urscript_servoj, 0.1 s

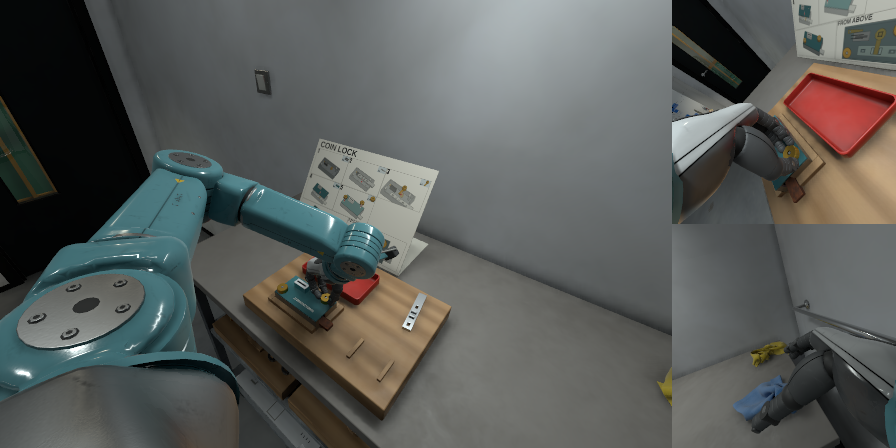R joints -3 26 29 140 61 -70 52, 425 -269 226, 36 77 -53, 92 -38 6, 96, tips 15 -12 123, 21 106 124, 4 106 125. L joints 90 75 -105 123 -124 104 -32, 363 444 86, 1 -1 -100, 13 -99 1, 17, tips 14 -31 124, 24 -63 125, 6 -63 125. Torso joints 294. Base. Head 55 34. Camera 124 72 569, 48 68 -55, 82 -58 0
servoj([-0.0526, 0.4576, 0.5052, 2.4467, 1.0640, -1.2185, 0.9029]) # right
rq_move(0) # right
set_thumb([0.015, -0.012, 0.123]) # right
set_index([0.021, 0.106, 0.124]) # right
set_middle([0.004, 0.106, 0.125]) # right
servoj([1.5730, 1.3156, -1.8296, 2.1503, -2.1590, 1.8103, -0.5519]) # left
rq_move(210) # left
set_thumb([0.014, -0.031, 0.124]) # left
set_index([0.024, -0.063, 0.125]) # left
set_middle([0.006, -0.063, 0.125]) # left
set_torso([0.294])
set_base([0.000, 0.000, 0.0000])
set_head([0.9533, 0.5880])

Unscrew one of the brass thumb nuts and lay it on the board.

servoj([-0.0520, 0.4580, 0.5060, 2.4473, 1.0654, -1.2189, 0.9035]) # right
servoj([1.5442, 1.2082, -1.7506, 1.9287, -1.8675, 1.9150, -0.1912]) # left
rq_move(250) # left
set_thumb([0.017, -0.041, 0.122]) # left
set_index([0.023, -0.058, 0.124]) # left
set_middle([0.006, -0.059, 0.124]) # left
set_head([0.9516, 0.5882])
